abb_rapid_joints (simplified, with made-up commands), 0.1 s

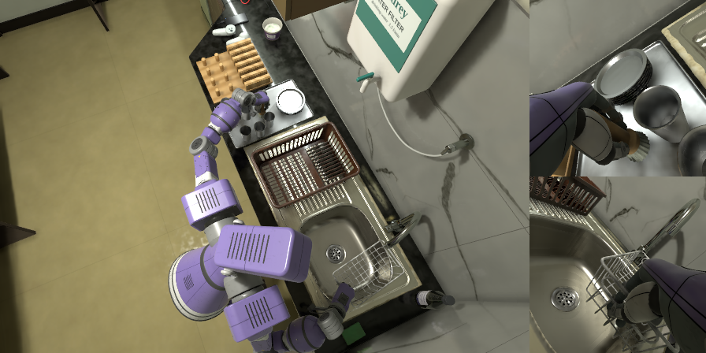R joints 13 20 22 135 50 -83 -25, 395 -250 910, 20 6 -98, 84 50 20, 0, tips 20 50 124, 24 57 127, 5 42 121, -10 44 55. L joints 28 64 17 65 64 -60 -16, 435 667 907, -2 6 -100, -96 -28 0, 13, tips 15 -33 124, 24 -63 125, 6 -60 125, -10 -43 56. Torso joints 447. Base. Camera 129 -164 2293, 12 33 -94, 92 -39 -2
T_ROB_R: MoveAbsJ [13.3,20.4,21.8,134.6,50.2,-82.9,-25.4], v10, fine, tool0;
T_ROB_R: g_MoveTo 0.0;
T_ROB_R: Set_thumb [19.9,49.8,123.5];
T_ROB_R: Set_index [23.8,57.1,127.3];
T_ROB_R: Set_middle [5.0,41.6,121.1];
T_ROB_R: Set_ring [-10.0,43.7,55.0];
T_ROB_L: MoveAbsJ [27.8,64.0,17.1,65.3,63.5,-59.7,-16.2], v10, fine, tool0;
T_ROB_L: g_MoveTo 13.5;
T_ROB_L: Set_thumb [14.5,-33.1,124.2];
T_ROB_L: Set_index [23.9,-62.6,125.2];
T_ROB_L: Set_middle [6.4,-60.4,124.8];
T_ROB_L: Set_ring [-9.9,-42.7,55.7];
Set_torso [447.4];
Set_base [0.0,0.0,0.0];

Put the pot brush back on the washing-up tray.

T_ROB_R: MoveAbsJ [13.1,20.3,21.9,134.8,50.2,-82.6,-25.6], v10, fine, tool0;
T_ROB_R: Set_thumb [19.8,78.9,107.5];
T_ROB_R: Set_index [18.1,28.6,114.1];
T_ROB_R: Set_middle [4.9,37.6,118.1];
T_ROB_R: Set_ring [-9.8,42.6,55.7];
T_ROB_L: MoveAbsJ [28.1,63.9,16.7,64.9,63.6,-59.6,-16.4], v20, fine, tool0;
T_ROB_L: g_MoveTo 0.4;
T_ROB_L: Set_thumb [15.5,-40.0,122.2];
T_ROB_L: Set_index [22.9,-58.6,124.2];
T_ROB_L: Set_middle [6.4,-58.4,123.8];
T_ROB_L: Set_ring [-9.9,-42.7,56.5];
Set_base [-0.2,0.0,0.0];
